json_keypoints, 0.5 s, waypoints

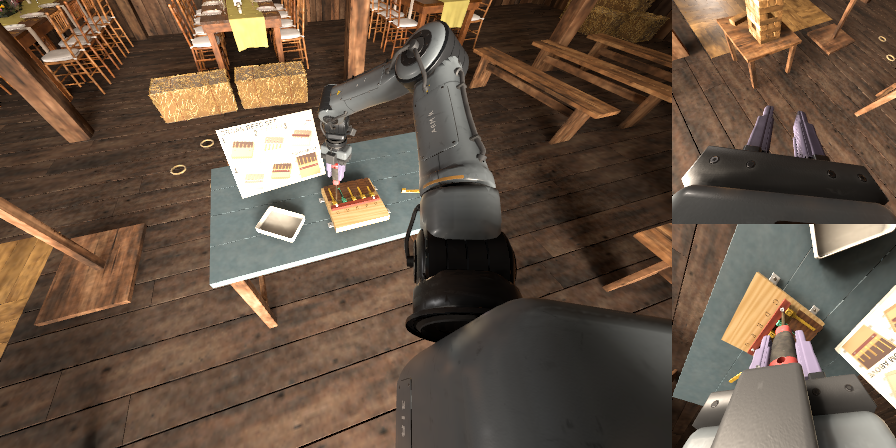R 292 -737 226, 1 0 -100, 96 -28 1, 33. L 335 726 171, 76 -21 -62, -27 -96 0, 30. Head -80 53. Camera 173 -73 820, 11 -59 -80, -98 -18 0
{"right": {"points": [291.4, -737.5, 346.4, 266.8, -729.9, 226.2, 317.4, -744.9, 226.5]}, "left": {"points": [244.3, 751.2, 244.8, 328.5, 701.3, 170.9, 342.2, 749.9, 170.9]}, "head": [-1.394, 0.927]}

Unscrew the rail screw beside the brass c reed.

{"right": {"points": [292.3, -743.4, 347.2, 291.1, -733.1, 227.3, 293.7, -753.4, 227.2]}, "left": {"points": [244.6, 751.0, 244.7, 328.8, 701.2, 170.8, 342.6, 749.8, 171.0]}}
